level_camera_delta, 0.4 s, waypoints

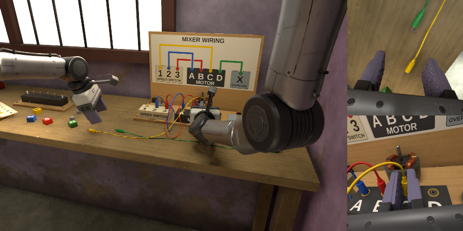R 114 350 817, 12 -1 99, 99 0 -12, 11. L -255 350 757, 29 94 18, -2 20 -98, 60. Base. Camera 421, 0 43 91, 100 0 0

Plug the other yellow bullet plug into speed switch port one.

R500499500499500500489 L491518492491519521461 B500500500
